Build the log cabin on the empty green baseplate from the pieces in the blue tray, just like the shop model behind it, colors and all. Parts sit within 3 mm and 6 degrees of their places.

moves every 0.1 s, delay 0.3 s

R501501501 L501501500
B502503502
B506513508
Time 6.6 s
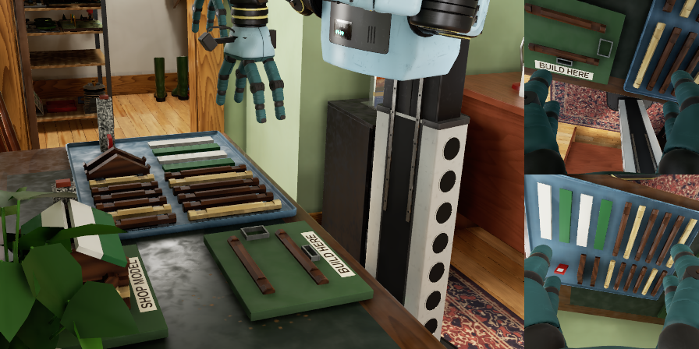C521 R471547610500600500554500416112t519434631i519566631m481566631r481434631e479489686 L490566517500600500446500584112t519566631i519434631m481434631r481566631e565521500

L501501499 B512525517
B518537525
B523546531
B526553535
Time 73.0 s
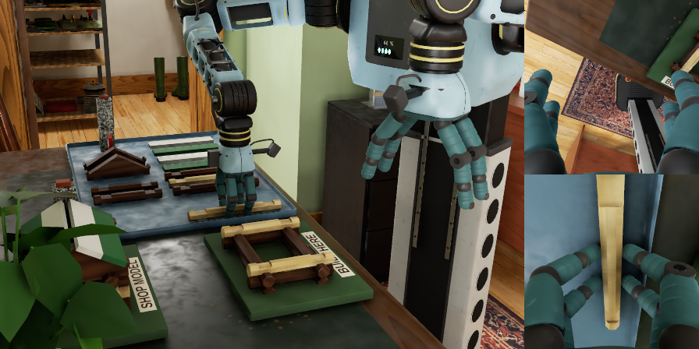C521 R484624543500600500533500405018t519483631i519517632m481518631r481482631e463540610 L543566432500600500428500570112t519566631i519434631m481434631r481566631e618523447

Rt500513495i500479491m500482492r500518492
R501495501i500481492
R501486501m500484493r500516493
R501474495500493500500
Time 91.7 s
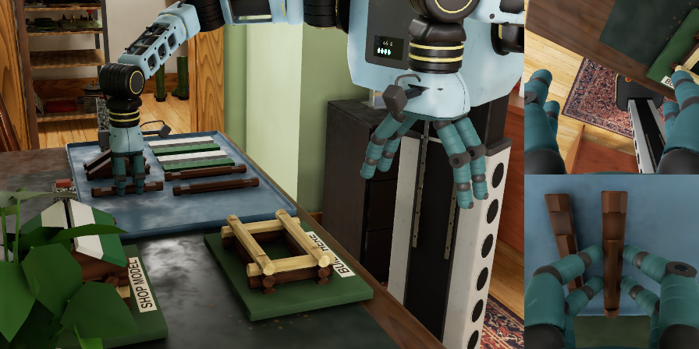C521 R429619558500600500533500406014t519486630i519516630m481515630r481485630e465536620 L543566432500600500428500570112t519566631i519434631m481434631r481566631e618523447

R559487438m500481492
R559490438e492495449
R560493438
R560494438
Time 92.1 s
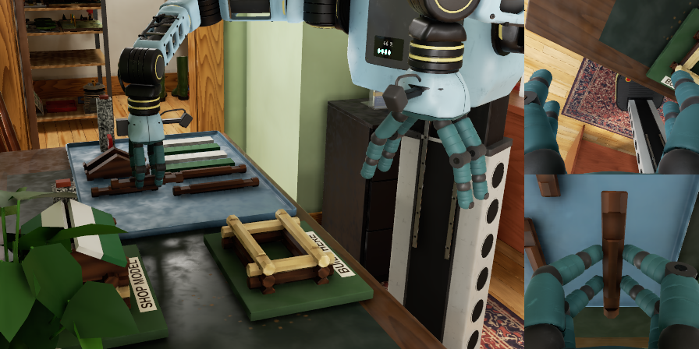C521 R443610543499600500533500406014t519486630i519516630m481515630r481485630e463534613 L543566432500600500428500570112t519566631i519434631m481434631r481566631e618523447

R560495437
R560496437
R560497437e515499433
R560499438
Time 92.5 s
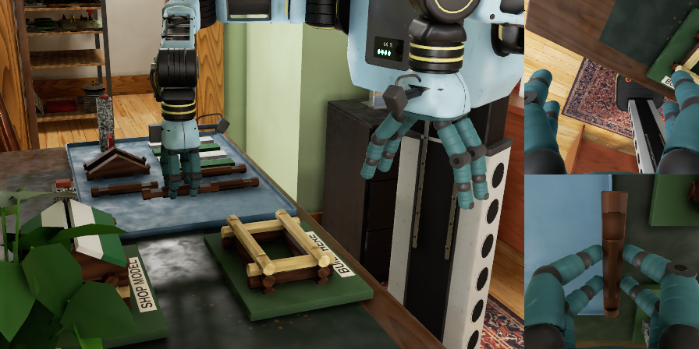C521 R462607522499600501533501406014t519486630i519516630m481515630r481485630e461533596 L543566432500600500428500570112t519566631i519434631m481434631r481566631e618523447

R560500438
R559501438
R557502440e541505436
R554503444t500511496e544505444
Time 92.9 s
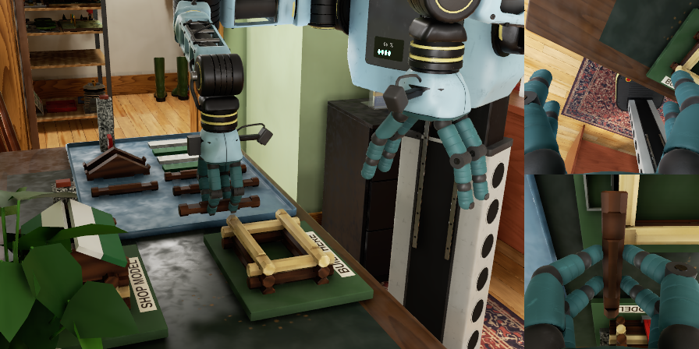C521 R481605502500600501533501406014t519486630i519516630m481515630r481485630e465533574 L543566432500600500428500570112t519566631i519434631m481434631r481566631e618523447

R545505454e541505455
R533507467
R519507480
hold
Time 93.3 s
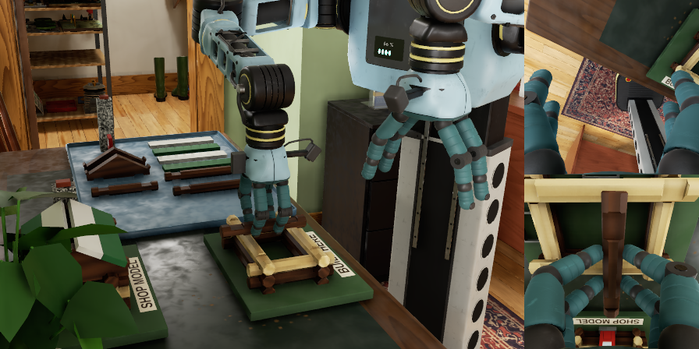C521 R499606482500600501533501406014t519486630i519516630m481515630r481485630e477536553 L544566432500600500428500570112t519566631i519434631m481434631r481566631e618523447

R502502497
hold
hold
hold
